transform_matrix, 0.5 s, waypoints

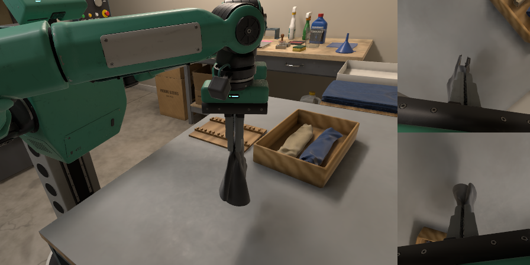R 670 -90 254, 0 0 -100, -95 -31 0, 3. L 633 28 255, 0 -1 -100, 95 32 0, 2. Base. Camera 827 -490 514, -45 76 -48, 88 48 -6
right matrix: 0.315 -0.949 0.004 0.670 -0.949 -0.315 -0.003 -0.090 0.004 -0.003 -1.000 0.254; gripper: 0.003
left matrix: -0.319 0.948 0.002 0.633 0.948 0.319 -0.007 0.028 -0.007 0.000 -1.000 0.255; gripper: 0.002
base: 0.000 0.000 0.000

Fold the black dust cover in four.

right matrix: -0.025 -1.000 0.001 0.675 -1.000 0.025 -0.007 -0.080 0.007 -0.001 -1.000 0.260; gripper: 0.001
left matrix: 0.015 1.000 0.010 0.678 1.000 -0.015 0.001 0.046 0.001 0.010 -1.000 0.262; gripper: 0.000
